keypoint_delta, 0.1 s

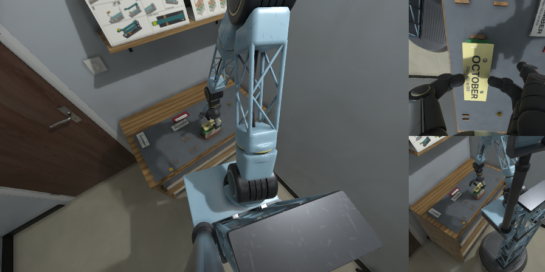R 51 792 570, 0 100 0, -57 0 82, 46, tips 0 -37 160, 30 94 176, 0 32 161, -30 94 176. Base. Camera 1737, 0 86 50, 100 0 0

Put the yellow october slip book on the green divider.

R500522500492500512508500488t500503499i500500500m500493498r500501500 B500500500
